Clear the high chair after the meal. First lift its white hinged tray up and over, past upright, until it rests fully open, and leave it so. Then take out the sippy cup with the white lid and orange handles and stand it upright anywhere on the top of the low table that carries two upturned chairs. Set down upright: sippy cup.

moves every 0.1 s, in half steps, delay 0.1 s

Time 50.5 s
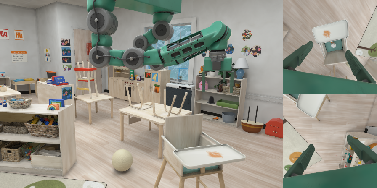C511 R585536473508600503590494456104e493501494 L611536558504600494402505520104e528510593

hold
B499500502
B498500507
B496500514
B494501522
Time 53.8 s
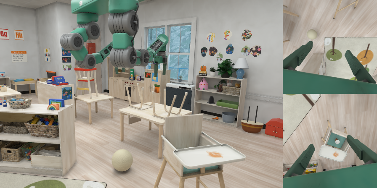C511 R532536633498600508558494581104e496501546 L452536674507600503464505407104e404510597

B492501531
B493501524
B495500517
B497500510
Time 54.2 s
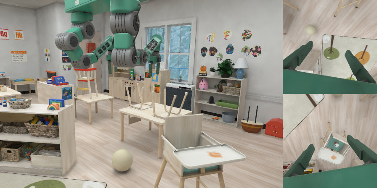C511 R524536638498600508552494585104e494501548 L441536673506600503471505404104e399510593

hold
hold
hold
hold
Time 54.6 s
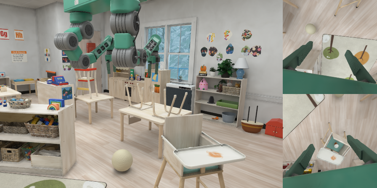C511 R523536639498600508551494586104e493501548 L440536672506600503472505404104e398510592

hold
R500502500
R500506500e500506500 L500506500e500506500
R500514500e500516500 L500516500e500516500
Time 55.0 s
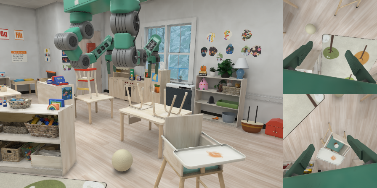C511 R523537639498600508551494586104e493501548 L440536672506600503472505404104e398510592

R500524500e500526500 L500526500e500526500
R500534500e500534500 L500534500e500534500
R500542500e500542500 L500542500e500542500
R500550500e500548500 L500550500e500548500
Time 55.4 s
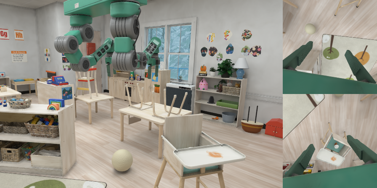C511 R523542639498600508551494586104e493506548 L440542672506600503472505404104e398515592

R500558500e500554498 L500558500e500554498
R500560500e500554498 L500558500e500556498
R500556500e500552498 L500554500e500554500
R500548500e500550500 L500548500e500550500
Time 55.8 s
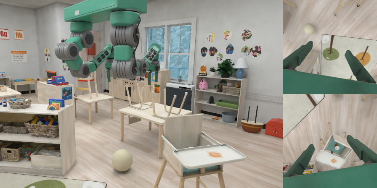C511 R523554639498600508551494586104e493516548 L439553672506600503472505404104e398525591

R500548500e500550500 L500550500e500550500
R500550500e500550500 L500550500e500550500
R500550500e500550500 L500550500e500550500
R500550500e500550500 L500548500e500550500
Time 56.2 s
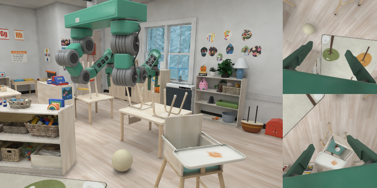C511 R523563639498600508551494586104e493526548 L439563672506600503472505404104e398535591

R500548500e500550500 L500548500e500548500
R500546500e500546500 L500546500e500546500
R500546500e500546500 L500546500e500546500
R500544500e500544500 L500544500e500546500
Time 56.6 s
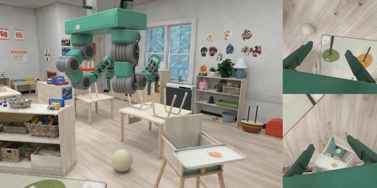C511 R523573639498600508551494586104e493536548 L439573672506600503472505404104e398545591

R500546500e500546500 L500546500e500546500
R500544500e500544500 L500544500e500544500
R500546500e500546500 L500544500e500544500
R500546500e500546500 L500546500e500546500
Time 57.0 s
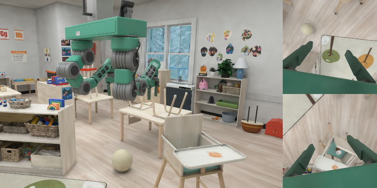C511 R523582639498600508551494586104e493545548 L439582672506600503472505404104e398554591

R500546500e500546500 L500546500e500546500
R500542500e500544500 L500544500e500544500
R500544500e500544500 L500544500e500544500
R500544500e500544500 L500544500e500544500
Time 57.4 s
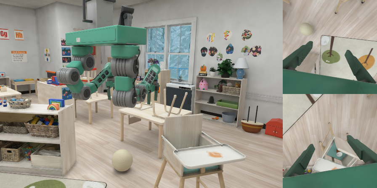C511 R523591639498600508551494586104e493554548 L439591672506600503472505404104e398563591

R500544500e500544500 L500544500e500544500
R500542500e500542500 L500542500e500542500
R500540500e500540500 L500540500e500540500
R500540500e500540500 L500538500e500540500
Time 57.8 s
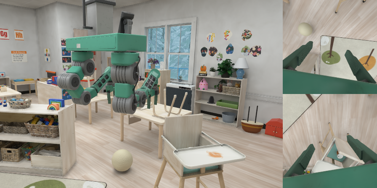C511 R523599639498600508551494586104e493562548 L439599672506600503472505404104e398571591

R500534500e500538502 L500534500e500536502
R500526500e503534504 L500526500e503532504
R500514500e502522502 L500516500e502520502
R500506500e500510502
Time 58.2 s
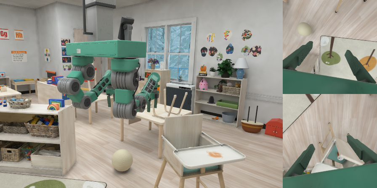C511 R523606639498600508551494586104e493570548 L439605672506600503472505404104e398579592

Re500500502
hold
hold
hold
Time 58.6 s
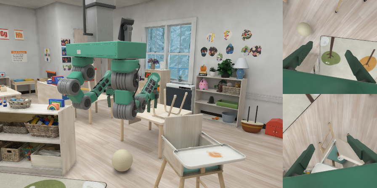C511 R523606639498600508551494586104e493571549 L439606672506600503472505404104e398580592

R502510490503504493462
R509520476506508487500
R512536458511512480500
R518544445514516474500
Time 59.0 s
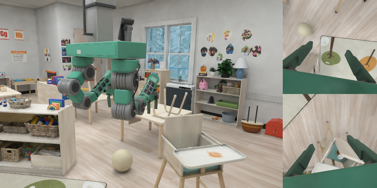C511 R524608636503599511554489584104e492574545 L440606672506600503472505404104e398580592

R521548438518518469500
R523548436518518469500
R521548436518518469500
R521546436517518467500
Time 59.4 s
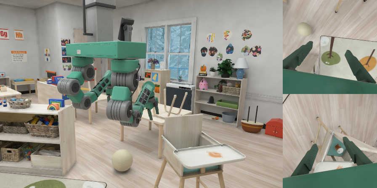C511 R528618624525594521559468574074e485585527 L439606672506600503472505404104e398580592

R521544436517520467500
R521544434518520469500
R521544434518518469500
R523544434517518467500
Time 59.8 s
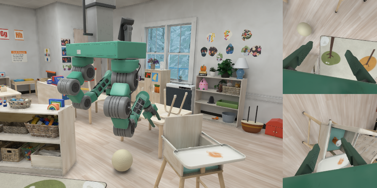C511 R532626611548584527558447561066e479592506 L439606672506600503472505404104e398580592

R521544434517520467500
R521542434519520467500e488506417
R518542433519518467500
R518542431518518469500
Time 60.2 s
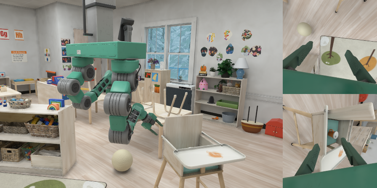C511 R536635598568567530551427546066e475594488 L439606672506600503472505404104e398580592

R518540431518518469500
R518540433518520469500
R518542431519520467500
R516540431519520467500
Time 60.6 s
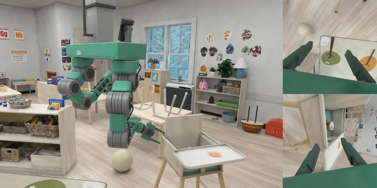C511 R540643584584547527539413530066e475593476 L439606672506600503472505404104e398580592

R515540427518520469500
R516538429518520469500
R515540427517520467500
R516538431519518467500
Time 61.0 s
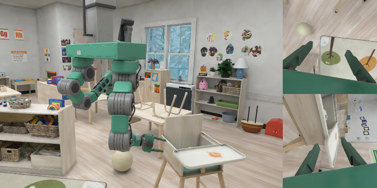C511 R543651569595524519522403515066e477594472 L439606672506600503472505404104e398580592

R533536435518518469500
R556534439516516473500
R575522461512512482500
R583512484505506491460
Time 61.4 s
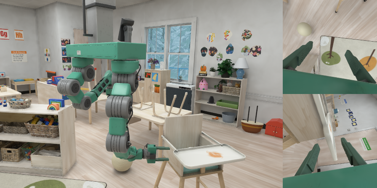C511 R551658557599503510503400501066e474599476 L439606672506600503472505404104e398580592

R574504497501502496460
R557502502500502500460
R531498502
R512498500500500502460
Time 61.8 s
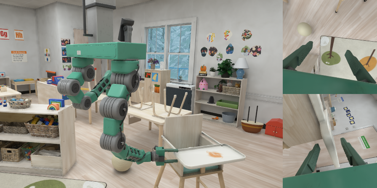C511 R565659556600500508500400500061e466602484 L439606672506600503472505404104e398580592

R502500500500500500462
hold
hold
hold
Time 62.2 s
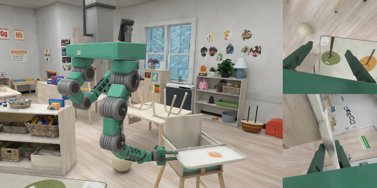C511 R565659556600500508500400500023e466602485 L439606672506600503472505404104e398580592

hold
R500480500493500497500
R498458502485500496496
R499426506475500492500
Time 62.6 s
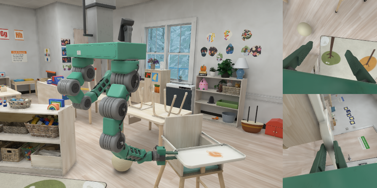C511 R565657556600500508500400503022e466602485 L439606672506600503472505404104e398580592

R496408513468500491500
R495398519464500489500
R492394527462498487500
R489394536461498485500
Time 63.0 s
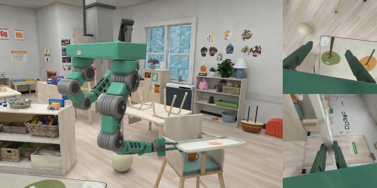C511 R565640559600496508494403524022e464598480 L440606672506600503472505404104e398580592

R488396542461498485500
R487402548462500487500
R484406555460500488500
R483410561460500488500
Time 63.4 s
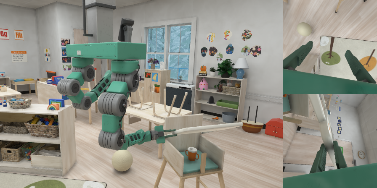C511 R562620566599490510486414549022e466595477 L440606672506600503472505404104e398580592

R482416567462498487500
R479420574460498488500
R477426578460498488500
R476432582460500488500
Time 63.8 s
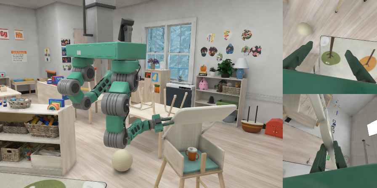C511 R558604579598485514480431570022e471595480 L440606672506600503472505404104e398580592

R475438589460500488500
R473446593460498488500
R472454595460498490500
R472462597460498490500
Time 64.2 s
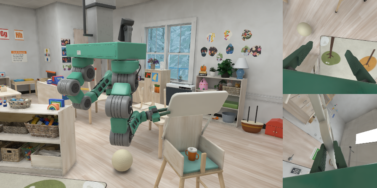C511 R553591596597481518475454585022e476597490 L440606672506600503472505404104e398580592

R471470601460498490500
R471478603460498488500
R469486606458500488500
R469494606460500490500
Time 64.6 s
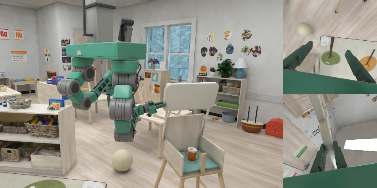C511 R548584615595479523472480594022e479599504 L440606672506600503472505404104e398580592

R469502606458498490500
R469512604458498490500
R471518601458498490500
R471528601458500490500
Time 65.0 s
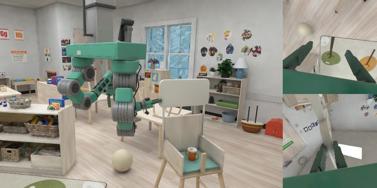C511 R542582636593478529472507596022e480598521 L440606672506600504472505404104e398580592

R470536599458500490500
R472544597458500490500
R471550593458498490500
R474554583460498492500
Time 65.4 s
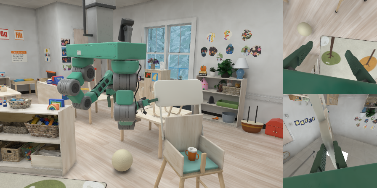C511 R536587656592479534474534590022e479595537 L439606673506600504472505404104e398580592

R478556572464500491500
R484550553471500494500
R487546536477500495530
R492534517486500498500
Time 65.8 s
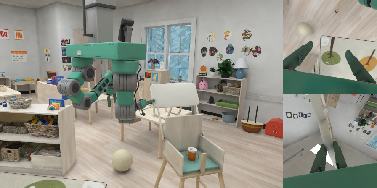C511 R531594670590481539476553581022e478590551 L439606673506600504472505404104e398580592

R497526505
hold
hold
hold
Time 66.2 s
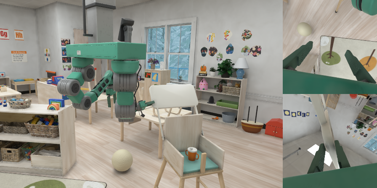C511 R531598671590483539477557579033e478589554 L439606672506600503472505404104e398580592

hold
hold
hold
hold
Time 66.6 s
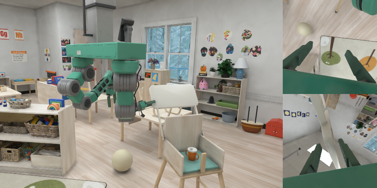C511 R531598671590483539477557579052e478589554 L439606672506600503472505404104e398580592

hold
R481504493498500500514
R459508480500500500500
R435514457502500502500
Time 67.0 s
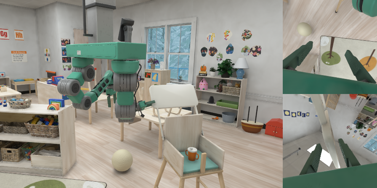C511 R529598670590483540477558578052e477589553 L440606672506600503472505404104e398580592

R428518436507500507500
R455514414523498517500
R493508400537498529538
R518506402548498535500
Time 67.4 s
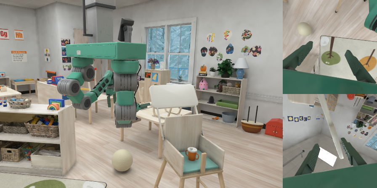C511 R518601657591487539471548583067e475594542 L439606672506600503472505404104e398580592

R522504416554500538500
R519504426556502540500
R518502431557506542500
R520506430555508540500
